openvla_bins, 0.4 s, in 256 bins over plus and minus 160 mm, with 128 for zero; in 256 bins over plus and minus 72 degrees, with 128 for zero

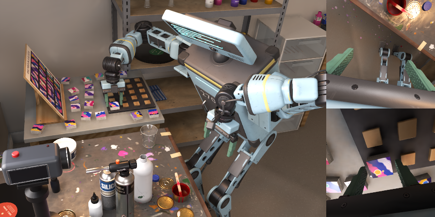R -247 -27 1720, -2 89 46, 95 -12 27, 60. L 200 128 1239, -6 80 59, -60 -50 62, 110. Base. Camera 1026, 5 -81 -58

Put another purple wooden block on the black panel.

100 116 117 132 105 112 139 128 128 128 128 128 128 255 128 128 128
